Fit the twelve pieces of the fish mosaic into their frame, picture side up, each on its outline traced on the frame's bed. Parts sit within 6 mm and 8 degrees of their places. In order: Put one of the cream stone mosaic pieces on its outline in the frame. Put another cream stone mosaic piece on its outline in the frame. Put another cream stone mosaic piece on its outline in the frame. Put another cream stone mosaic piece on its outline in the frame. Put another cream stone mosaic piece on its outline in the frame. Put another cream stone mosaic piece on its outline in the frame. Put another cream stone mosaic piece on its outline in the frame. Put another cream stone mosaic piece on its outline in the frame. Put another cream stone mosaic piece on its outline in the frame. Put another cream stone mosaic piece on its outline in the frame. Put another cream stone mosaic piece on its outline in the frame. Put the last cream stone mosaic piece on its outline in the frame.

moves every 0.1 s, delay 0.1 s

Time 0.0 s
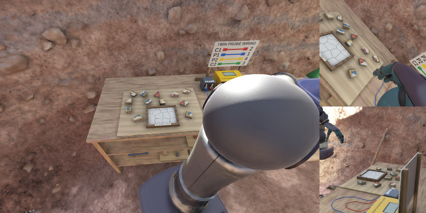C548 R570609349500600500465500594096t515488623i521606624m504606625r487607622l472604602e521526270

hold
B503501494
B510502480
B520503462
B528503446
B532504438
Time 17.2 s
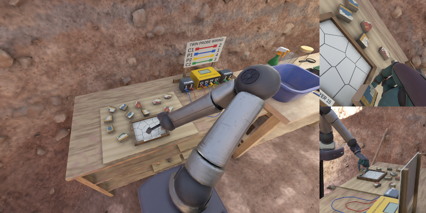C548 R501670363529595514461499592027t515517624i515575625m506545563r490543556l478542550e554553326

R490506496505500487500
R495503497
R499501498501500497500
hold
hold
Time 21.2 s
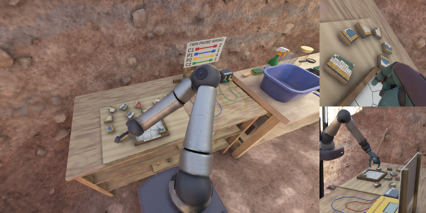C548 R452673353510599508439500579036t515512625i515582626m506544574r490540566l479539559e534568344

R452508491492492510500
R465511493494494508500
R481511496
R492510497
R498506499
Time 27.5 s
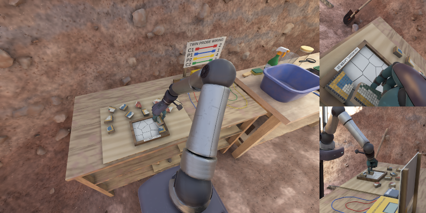C548 R494671375500600500410500457024t515519624i515572625m506545563r490543556l478542551e541556334

hold
R500501498
R500504498500499501500
R500507498
R501509499
R501509499
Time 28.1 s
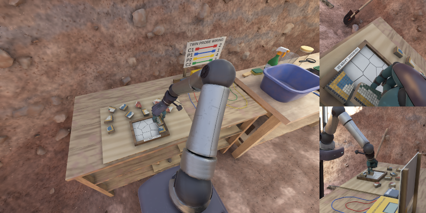C548 R494673375499600500410499457024t515519624i515572625m506545563r490543556l478542551e542558335

R501509499
R501509498
R501509498
R502508499
R502507499
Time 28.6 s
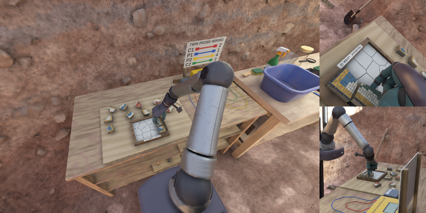C548 R494677375499600500410499457024t515519624i515572625m506545563r490543556l478542551e542560337

R502504499
R501503499
R501501499
hold
hold
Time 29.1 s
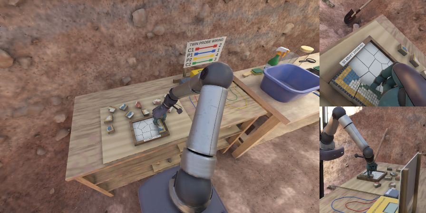C548 R495679375499600500410499456024t515519624i515572625m506545563r490543556l478542551e543561338

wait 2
Rt500514498i502486497
Rt500505499i501495499
R500496499t500499500i500501500
R500493499t501497500i500503500
R500488499t501495500i500505500
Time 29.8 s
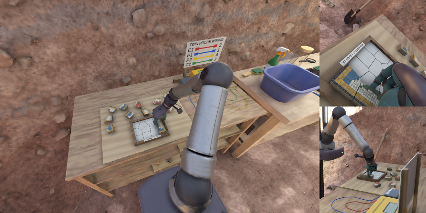C548 R495679375499600500410499456027t515517624i515574626m506545563r490543556l478542551e543561338

R500485499500501500500t500486500i500516500m500499505r500500503l500498504
R497485502500506500500t500489500i500513500m500498507r500499504l500499503
R493487506500512500500t500493500m500498508r500498507l501498506
R486492513500523500500t500499500i500501500m500500506r500499504l501500504
R480496520500533500500m500501504r500501504l500500503
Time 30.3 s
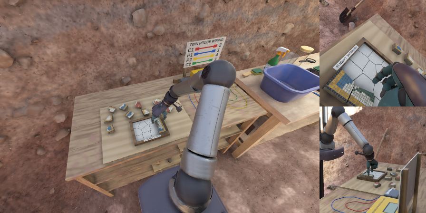C548 R494673376499600500407499464045t515506624i515588626m506543571r490541561l478540555e542558335

R475498525501541500500r500500502l500500502e489492496
R472499528501546500500r500500502
R471499529500549500500m500500501
R470499530500550500500r500500502l501500501
R471499530500551500500r500499501
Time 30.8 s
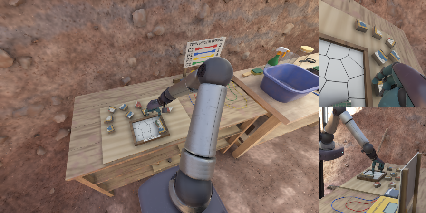C548 R482673388500600500404500529045t515506625i515587626m506544574r490541565l478540558e536554333

R471500529500550500500r500499501
R472502528501548499500r500499501l500499501
R474505526501545499500
R479508521501536499500
R484511516501527500500
